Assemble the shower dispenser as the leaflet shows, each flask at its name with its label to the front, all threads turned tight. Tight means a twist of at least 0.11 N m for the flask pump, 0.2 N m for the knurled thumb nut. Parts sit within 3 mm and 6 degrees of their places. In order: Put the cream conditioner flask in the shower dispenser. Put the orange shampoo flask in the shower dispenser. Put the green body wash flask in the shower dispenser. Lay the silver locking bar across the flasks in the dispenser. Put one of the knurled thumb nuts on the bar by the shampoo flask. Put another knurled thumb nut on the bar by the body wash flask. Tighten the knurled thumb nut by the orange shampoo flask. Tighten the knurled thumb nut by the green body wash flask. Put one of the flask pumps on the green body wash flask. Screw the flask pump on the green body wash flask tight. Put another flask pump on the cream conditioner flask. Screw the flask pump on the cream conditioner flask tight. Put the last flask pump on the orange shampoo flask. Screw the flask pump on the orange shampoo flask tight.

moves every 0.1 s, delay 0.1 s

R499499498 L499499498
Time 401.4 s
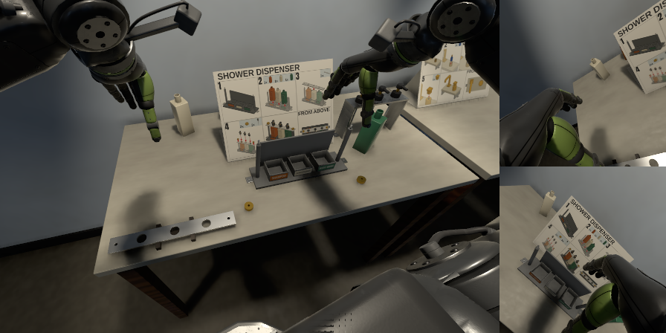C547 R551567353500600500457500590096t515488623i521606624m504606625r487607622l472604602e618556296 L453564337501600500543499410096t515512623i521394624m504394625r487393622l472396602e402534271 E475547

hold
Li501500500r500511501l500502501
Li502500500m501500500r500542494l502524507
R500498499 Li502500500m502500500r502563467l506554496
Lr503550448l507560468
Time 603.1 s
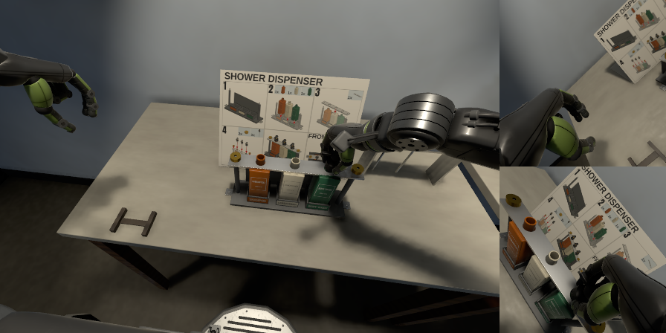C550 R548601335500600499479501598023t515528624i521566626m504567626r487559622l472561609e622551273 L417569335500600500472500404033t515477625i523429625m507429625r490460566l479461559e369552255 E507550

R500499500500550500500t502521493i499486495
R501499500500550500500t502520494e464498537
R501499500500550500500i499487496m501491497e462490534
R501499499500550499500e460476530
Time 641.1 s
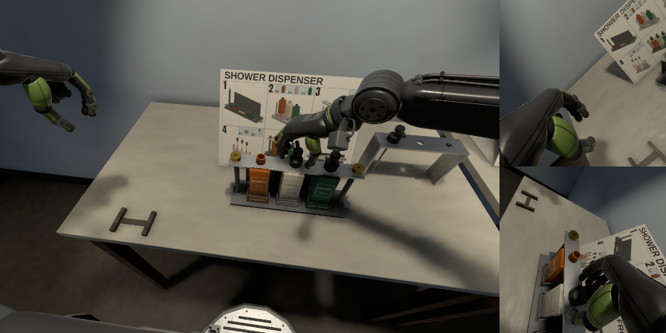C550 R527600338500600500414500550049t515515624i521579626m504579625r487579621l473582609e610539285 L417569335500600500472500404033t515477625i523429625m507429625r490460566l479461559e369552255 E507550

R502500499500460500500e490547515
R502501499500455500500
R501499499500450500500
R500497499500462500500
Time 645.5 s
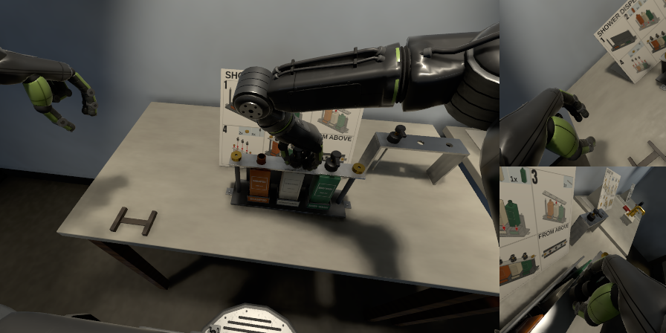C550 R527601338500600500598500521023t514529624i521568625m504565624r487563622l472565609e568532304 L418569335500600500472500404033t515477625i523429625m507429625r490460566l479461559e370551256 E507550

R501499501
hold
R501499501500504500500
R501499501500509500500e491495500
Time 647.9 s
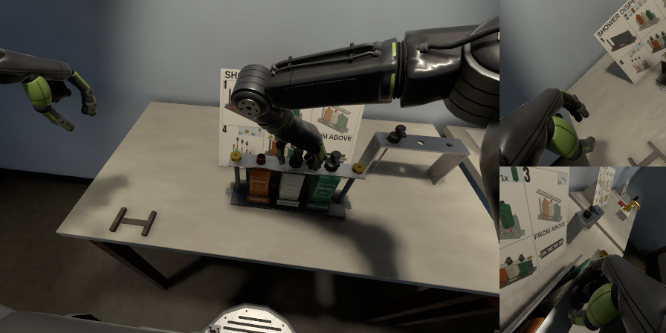C550 R527601338500600500599500512048t514515625i522578626m504578626r487578622l472580609e566530304 L418569335500600500472500404033t515477625i523429625m507429625r490460566l479461559e370551255 E507550

hold
hold
hold
R501499498500501500500
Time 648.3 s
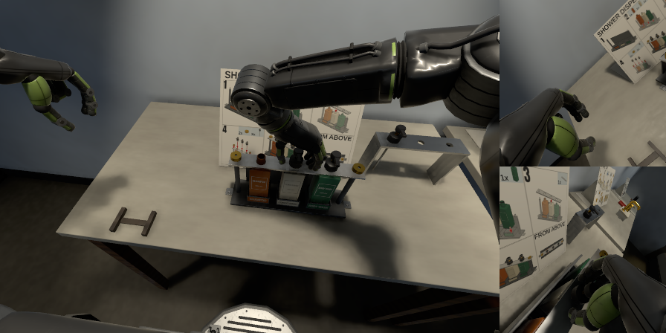C550 R527601338500600500599500512047t515516624i522578626m504578626r487578622l472580609e566530304 L418569335500600500472500404033t515477625i523429625m507429625r490460566l479461559e370551255 E507550

hold
R501499498
hold
hold
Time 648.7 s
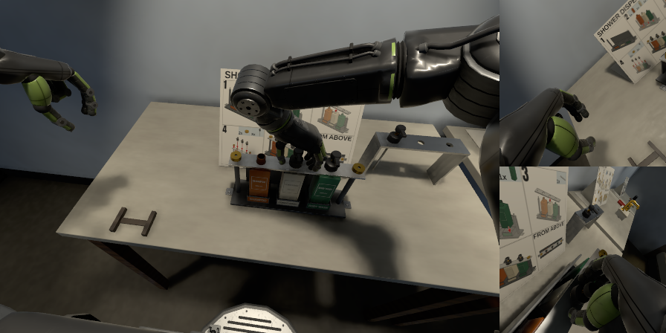C550 R527601338500600500599500511047t515516624i522578626m504578626r487578622l472580609e566530304 L418569335500600500472500404033t515477625i523429625m507429625r490460566l479461559e370551255 E507550

R501487500m500499500
R501475500e498481493
R502469500e496474490
R503468500e499478490
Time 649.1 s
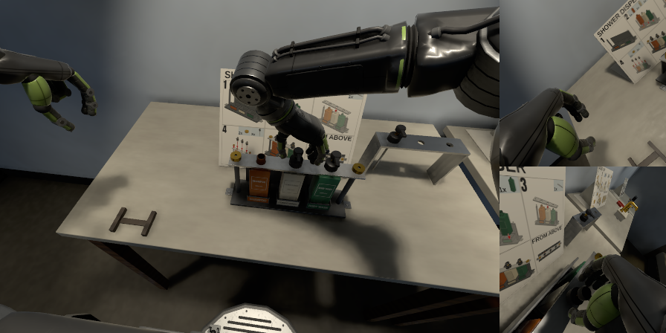C550 R527594338500600500599500511046t515516624i522578626m504578626r487578622l472580609e566526302 L418569335500600500472500404033t515477625i523429625m507429625r490460566l479461559e370551255 E507550

R513474503500499500500e508486492
R526481507500498500500e519491492
R540485512500495500500e529493490
R551486516500491500500e532486483
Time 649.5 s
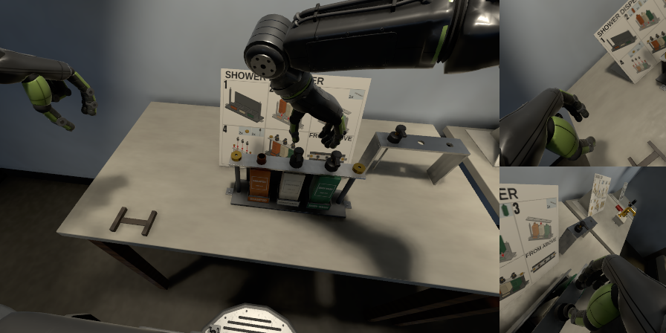C550 R535584341500600500599500513046t515516624i522578626m504577626r487578622l472580609e571519298 L418568335500600500472500404033t515477625i523429625m507429625r490460566l479461559e370551255 E507550

R557487518500490500500e534486480
R559489519500490500500e536495482
R559494519500490500500e537506486
R560500520500490499500e537513487
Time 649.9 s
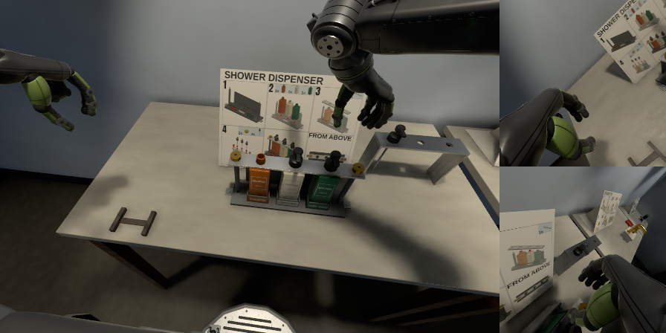C550 R559580350499600499596501528046t515516624i522578626m504577626r487578622l472580609e586515291 L418568335500600500472500404033t515477625i523429625m507429625r490460566l479461559e369551255 E507550

R559509520500492499500e531516490
R557516519500494500500e526517492
R553519517e521517493
R548518515501499499500
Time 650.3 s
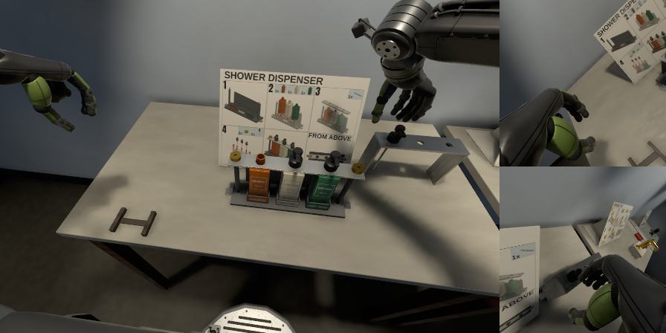C550 R584584359499600499592501539046t515516624i522578626m504577626r487578622l472580609e600521286 L417569335500600500472500404033t515477625i523429625m507429625r490460566l479461559e369552255 E507550

R537514511
R526510507e511518499
R514505503
hold
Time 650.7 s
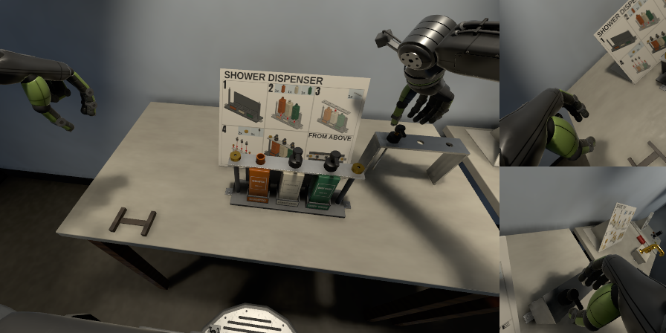C550 R599590364500600499592500539046t515516624i522578626m504577626r487578622l472580609e606528285 L417569335500600500472500404033t515477625i523429625m507429625r490460566l479461559e369552255 E507550

hold
hold
hold
hold
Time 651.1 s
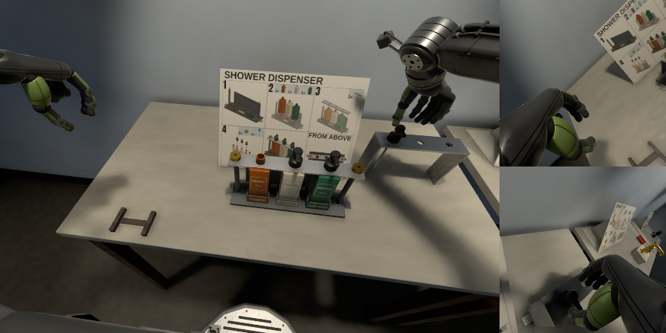C550 R599590364501600500592500539046t515516624i522578626m504577626r487578622l472580609e607529285 L417569335500600500472500404033t515477625i523429625m507429625r490460566l479461559e369552255 E507550

R500499499
R499499499
hold
hold
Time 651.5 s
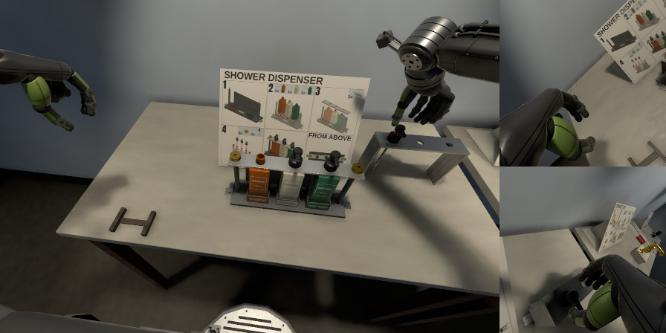C550 R598590364501600500592500539046t515516624i522578626m504577626r487578622l472580609e606529285 L417569335500600500472500404033t515477625i523429625m507429625r490460566l479461559e369552255 E507550

hold
R502508500
R502517500500499501500
R502522499
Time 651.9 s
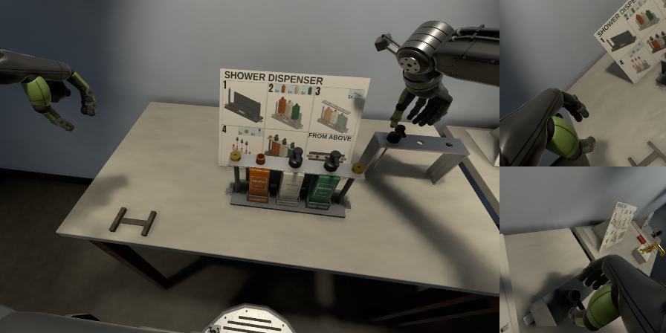C550 R599593364500600499592500539046t515516624i522578626m504577626r487578622l472580609e606530285 L417569335500600500472500404033t515477625i523429625m507429625r490460566l479461559e369552255 E507550

R502523499
R501521499
R500518498
R500510498
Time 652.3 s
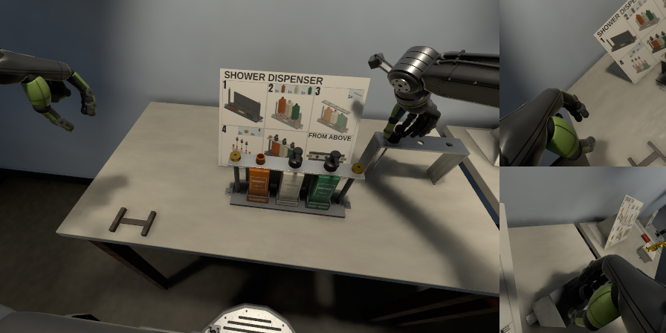C550 R599603364500600499592501540046t515516624i522578626m504577626r487578622l472580609e607535286 L417569335500600500472500404033t515477625i523429625m507429625r490460566l479461559e369552255 E507550

hold
R501499499
hold
hold
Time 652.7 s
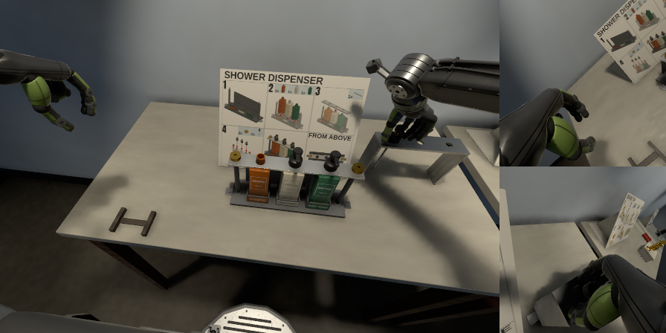C550 R599605364500600500592500540046t515516624i522578626m504577626r487578622l472580609e607536287 L417569335500600500472500404033t515477625i523429625m507429625r490460566l479461559e369552255 E507550

hold
Rt500512500i499488500m500488500r500488500l500488500
hold
Rt500511500i500487500m500487500r500488500l501489500
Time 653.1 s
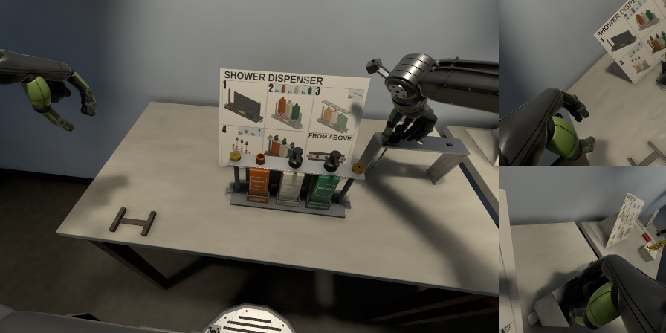C550 R599605364500600500592500540034t515522624i521571626m504571626r487572622l472574610e607536287 L417569335500600500472500404033t515477625i523429625m507429625r490460566l479461559e369552255 E507550

Rl501494500
Rt501505499i500496499m500498499r500495500l500494500
Rt502518495i499492497m501497498
Rt503528490i499487495m501494496l500498500
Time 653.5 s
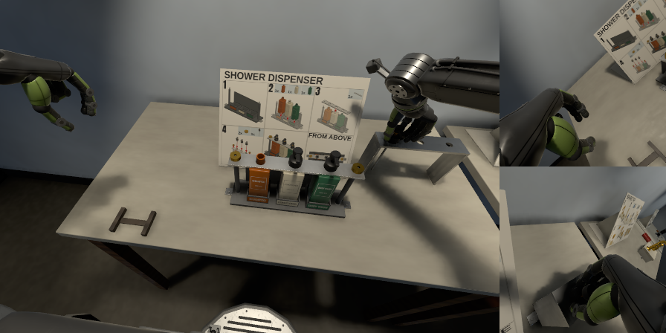C550 R599605364500600500592500540025t515525625i521565626m504566626r487562622l472564609e607536287 L417569335500600500472500404033t515477625i523429625m507429625r490460566l479461559e369552255 E507550

hold
Rt502527490i499482494m500489496r500497500l500498500
Rt502527490i499480494m500487496
hold
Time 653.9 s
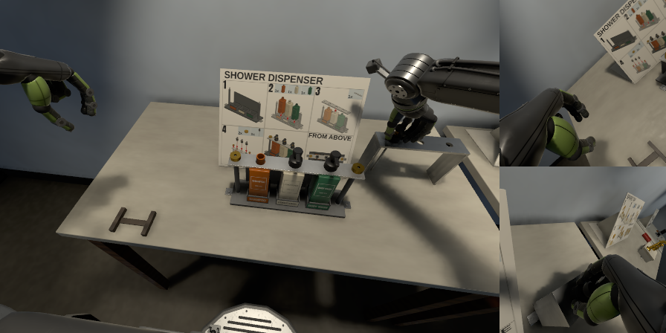C550 R599605364500600500592500540023t515529624i521567626m503567626r487560622l472562609e607536287 L417569335500600500472500404033t515477625i523429625m507429625r490460566l479461559e369552255 E507550

Ri499481494m501488496
Rt502525491i499483494m501489496
Rt501523492i499484495m501490496
R501499499t501521493i499485495
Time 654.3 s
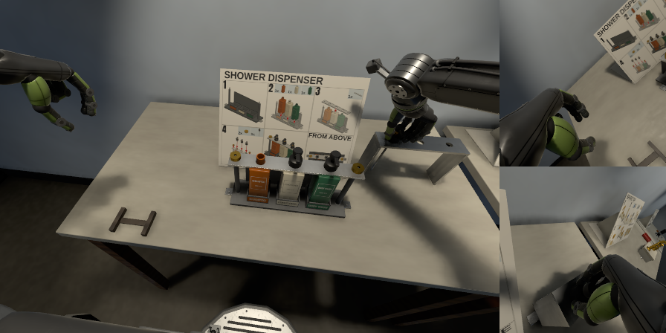C550 R599605364500600500592500540023t515528624i521566626m503566626r487558622l472561609e607536287 L417569335500600500472500404033t515477625i523429625m507429625r490460566l479461559e369552255 E507550

Rm501491497
Rt501520494i499486496
hold
R501499499
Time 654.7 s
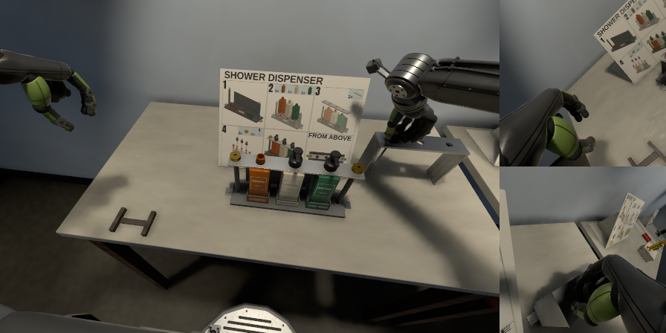C550 R599605364500600500592500540023t515528624i521566626m503566626r487558622l472561609e607536287 L417569335500600500472500404033t515477625i523429625m507429625r490460566l479461559e369552255 E507550

Rt501520494i499487496
R501497499
R501487498e498492499
R501474498e498486497
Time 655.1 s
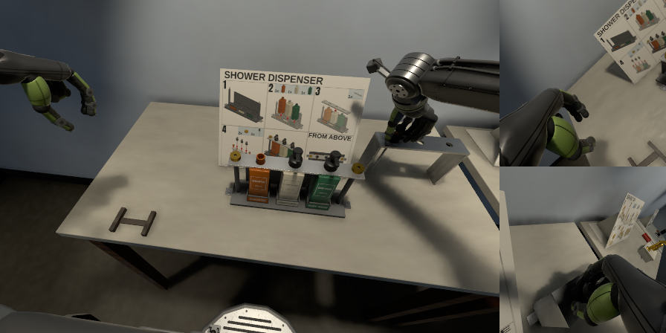C550 R599604364500600499592501540023t515527624i521566626m503566626r487558622l472561609e607536287 L417569335500600500472500404033t515477625i523429625m507429625r490460566l479461559e369552255 E507550

R500460499e498483495
R500451499e497481495
R501446499e495480495
R500446499e494480495
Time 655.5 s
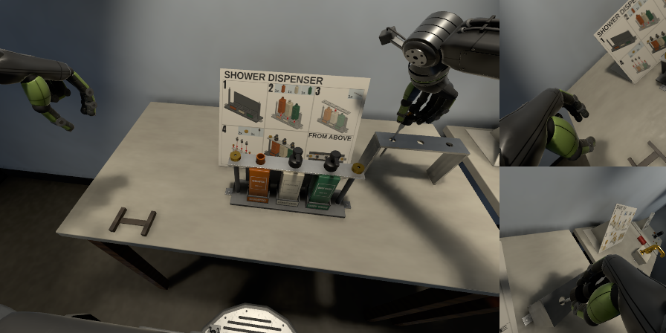C550 R599586364500600500592500540023t515527624i521566626m503566626r487558622l472561609e607529284 L417568335500600500472500404033t515477625i523429625m507429625r490460566l479461559e369552255 E507550

R499452499500498500500e494483496
R496462499500495500500e495486496
R487475498500486500500
R476486498500477500500
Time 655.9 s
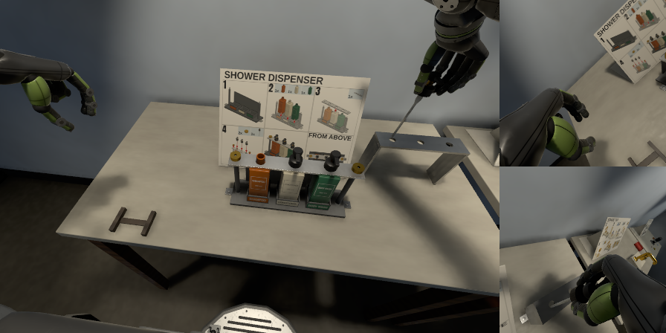C550 R597567364500600500589500545023t515527624i521566626m503566626r487558622l472561609e605521282 L417569335500600500472500404033t515477625i523429625m507429625r490460566l479461559e369552255 E507550

R469491497500471500500
R467493496500468500500
R465493496500467500500e507499492
R465494496500467501500e505500495
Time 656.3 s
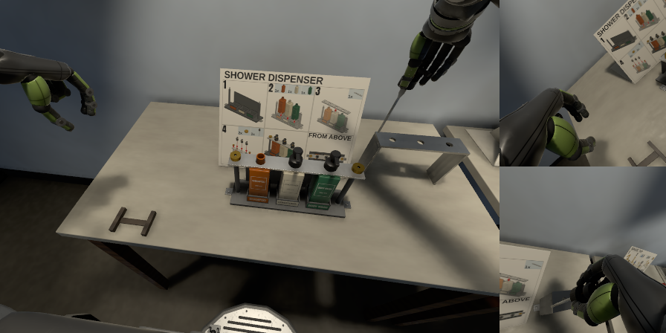C550 R583563363501600500560500580023t515527624i521566626m503566626r487558622l472561609e608520278 L417568335500600500472500404033t515477625i523429625m507429625r490460566l479461559e369552255 E507550

R464494496500467501500e505503497
R465495496500467501500e503505500
R464495496500467501500
R465495496500467501500
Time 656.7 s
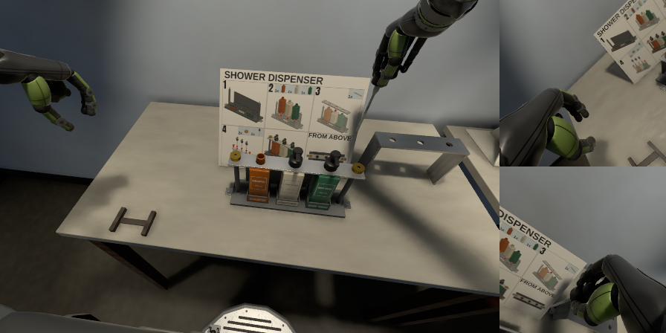C550 R567561362501600500514500599023t515527624i521566626m503566626r487558622l472561609e610521276 L417568335500600500472500404033t515477625i523429625m507429625r490460566l479461559e369551255 E507550

R465495496500467501500
R465495497499467501500
R464494496500467500500e491506514
R464495495500467500500e489507515
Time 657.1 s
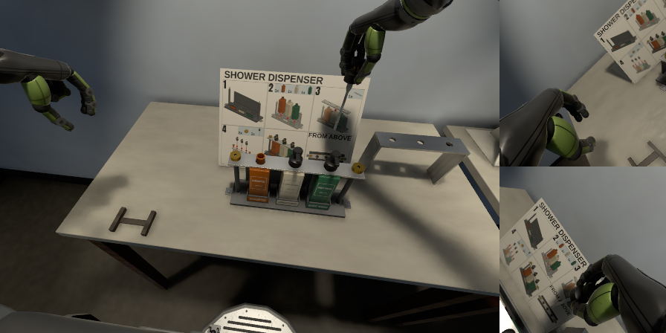C550 R551559360500600499464501593023t515527624i521566626m503566626r487558622l472561609e609524280 L417568335500600500472500404033t515477625i523429625m507429625r490460566l479461559e369551255 E507550

R465495494500467501500e486508517
R465496493500467501500e483509519
R466496489500466500500e482510519
R467498486500466500500e480509519
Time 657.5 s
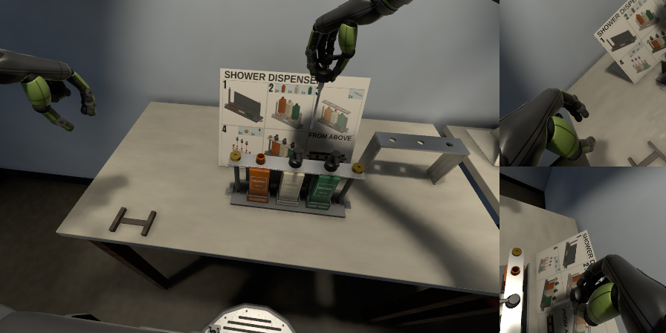C550 R535557358500600500423500564023t515527624i521566626m503566626r487558622l472561609e603527287 L417569335500600500472500404033t515477625i523429625m507429625r490460566l479461559e369552255 E507550

R469501483500467501500e480509518
R470502480500468501500e479508517
R470503478500467500500
R471503477500467500500
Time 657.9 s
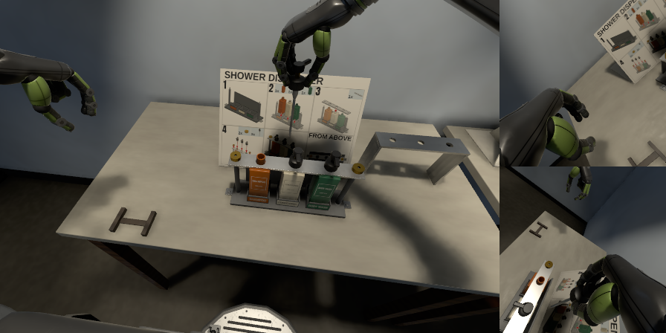C550 R521558350500600500402500519023t515527624i521566626m503566626r487558622l472561609e594531294 L417569335500600500472500404033t515477625i523429625m507429625r490460566l479461559e369552255 E507550

R473504478499468500500
R474504480499469500500
R479503483500476500500
R486502487500483500500e482500506
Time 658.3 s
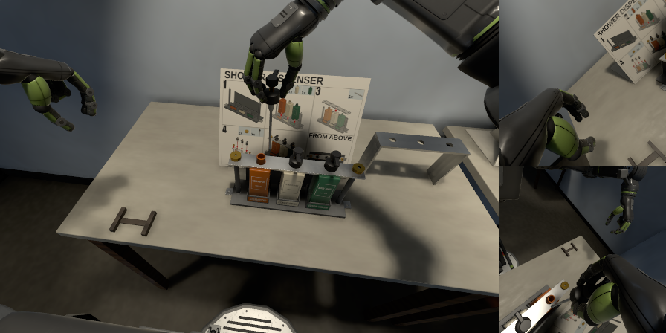C550 R509560341500600500404500471023t515527624i521566626m503566626r487558622l472561609e582535301 L418569335500600500472500404033t515477625i523429625m507429625r490460566l479461559e370552255 E507550

R494500492500491500500t500520494
R499499497500497500500
hold
R501499499
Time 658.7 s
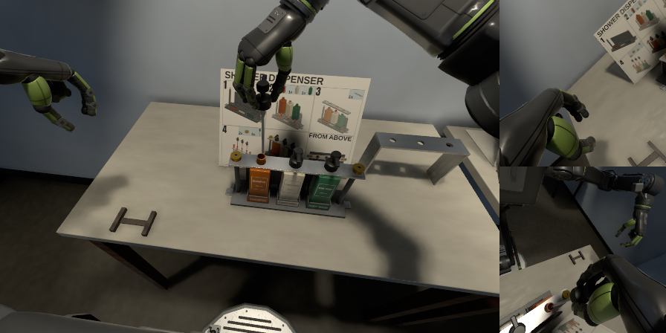C550 R506560339500600500408500460023t514527624i521566626m503566626r487558622l472561609e578535303 L418569335500600500472500404033t515477625i523429625m507429625r490460566l479461559e370551255 E507550

R501500498
R500508498
R499517498
R500527499
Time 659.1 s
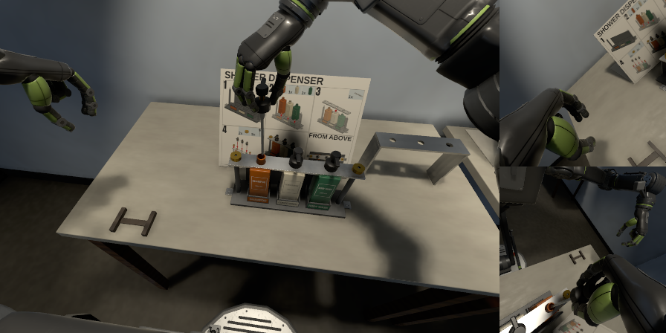C550 R506563339500600500408500460023t514527624i521566626m503566626r487558622l472561609e578536303 L418569335500600500472500404033t515477625i523429625m507429625r490460566l479461559e370552255 E507550

R502534499
R503537499e507517501
R502538499
R502538499
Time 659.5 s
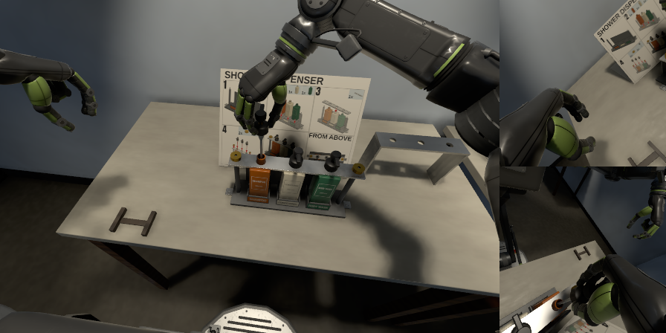C550 R506578339501600500408500460023t514527624i521566626m503566626r487558622l472561609e581543303 L418569335500600500472500404033t515477625i523429625m507429625r490460566l479461559e369551255 E507550

R502537498
R502531499
R502523499
R501511499
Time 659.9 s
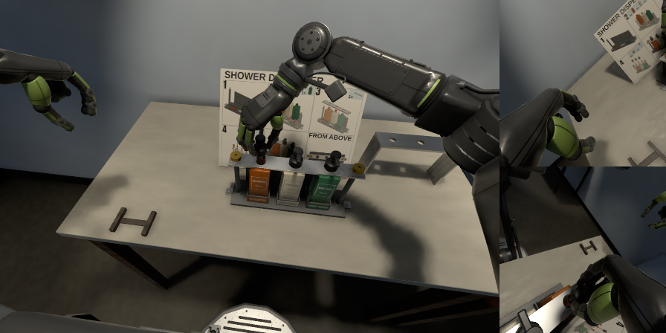C550 R506594339500600500408500461023t514527624i521566626m503566626r487558622l472561609e583552304 L418569335500600500472500404033t515477625i523429625m507429625r490460566l479461559e369551255 E507550

hold
R501499498
hold
Rt502520494m501491496
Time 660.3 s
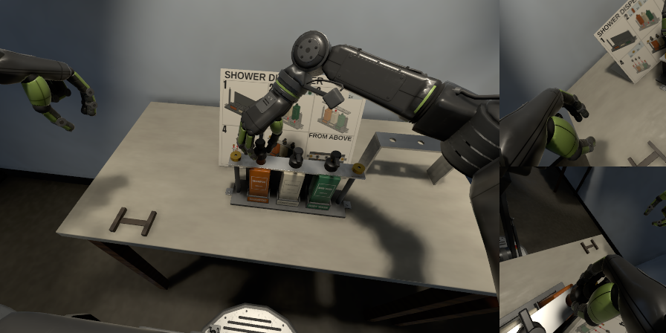C550 R506596339500600500408500461023t514527624i521566626m503566626r487558622l472561609e583554304 L418569335500600500472500404033t515477625i523429625m507429625r490460566l479461559e370551255 E507550

R502501500e498498501
R502503501e499499500
R502504501e498501501
R501504499t502521494i499486496
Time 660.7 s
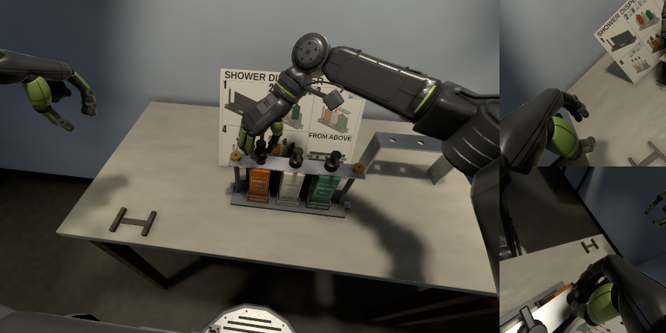C550 R507597340500600500408500461023t514527624i521566626m504566626r487558622l472561609e583554303 L418569335500600500472500404033t515477625i523429625m507429625r490460566l479461559e370551255 E507550

R501504498
R501505499
R501505499
R501505499
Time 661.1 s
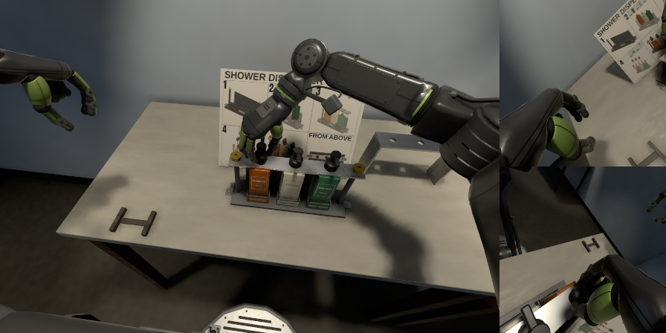C550 R507599340500600500408500461023t514527624i521565626m504565625r487558622l472561609e583555304 L418568335500600500472500404033t515477625i523429625m507429625r490460566l479461559e369551255 E507550

R501499499
hold
R501499500
hold
